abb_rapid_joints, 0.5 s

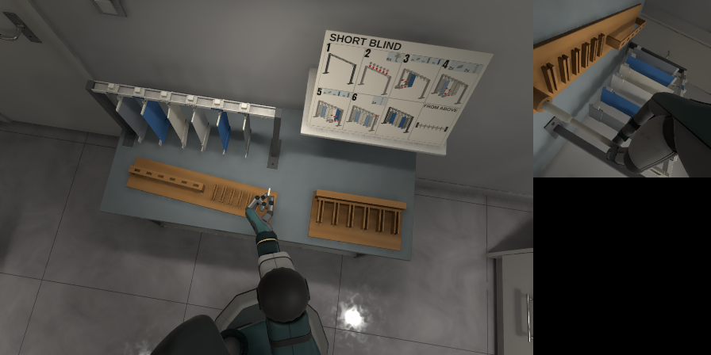R joints -82 47 130 -72 -79, 165 545 165, 69 66 -32, -69 72 0, 0, tips 15 36 124, 16 54 126, 6 44 66. Torso joints 658. Base. Camera 68 307 1316, 10 25 -96, 95 -31 1
MoveAbsJ [-82.2,46.6,129.6,-71.6,-78.7], vmax, fine, tool0;
g_MoveTo 0.0;
Set_thumb [15.2,35.9,124.1];
Set_index [16.3,54.0,125.7];
Set_middle [6.5,43.7,66.4];
Set_torso [658.5];
Set_base [0.0,0.0,0.0];

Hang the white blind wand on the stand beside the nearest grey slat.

MoveAbsJ [-82.1,37.8,132.7,-65.9,-78.7], vmax, fine, tool0;
Set_thumb [16.2,42.9,122.6];
Set_index [17.5,47.6,123.0];
Set_middle [6.5,44.7,64.4];
